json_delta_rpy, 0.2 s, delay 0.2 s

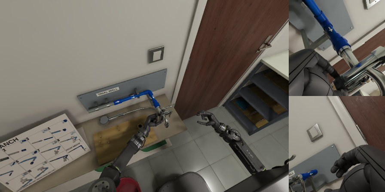R 431 -133 134, 43 90 -5, 80 -35 48, 28, tips 13 19 104, 20 59 105, 5 60 106, -8 34 55, -18 33 50. L 516 68 134, -19 -97 14, -98 19 0, 9, tips 12 -25 104, 12 -56 105, 6 -37 56, -8 -35 50, -18 -34 45. Base. Camera 229 274 826, 55 -21 -81, -38 -93 -2

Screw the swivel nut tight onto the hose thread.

{"left": {"position": {"x": 0.3, "y": 0.0, "z": 0.5}, "rotation": {"roll": 0.1, "pitch": 0.0, "yaw": 0.4}, "grip": 0.00, "thumb": {"thumb_x": 0.1, "thumb_y": -2.1, "thumb_z": -1.0}, "index": {"index_x": 0.0, "index_y": 2.1, "index_z": -1.0}}}
